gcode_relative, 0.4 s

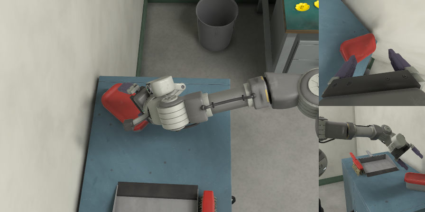R 730 95 157, 74 6 -67, 66 6 75, 94. Camera 222 346 1198, 38 -25 -89, -66 -75 -7

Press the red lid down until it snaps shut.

G91 G1 X-0.4 Y-0.3 Z0.4 A0.0 B0.0 C0.0 S94.0
